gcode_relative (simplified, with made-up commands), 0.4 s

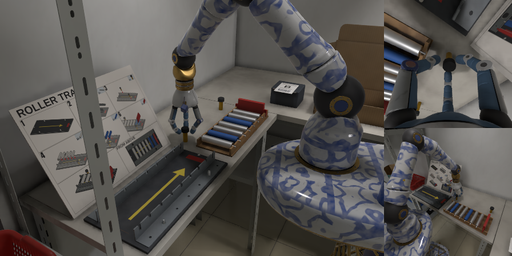R 497 -148 52, 0 0 -100, 97 -23 0, 36, tips 0 -26 147, 22 13 147, -23 13 147. Base. Camera 186 778 562, 26 -85 -46, -96 -29 -2

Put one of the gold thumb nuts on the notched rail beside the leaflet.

G91 G1 X0.0 Y0.0 Z0.0 A0.0 B0.0 C0.0 S21.3
M100 (thumb) 0.0 5.3 0.0
M100 (index) -4.0 -1.0 0.0
M100 (middle) 2.8 -1.1 0.1
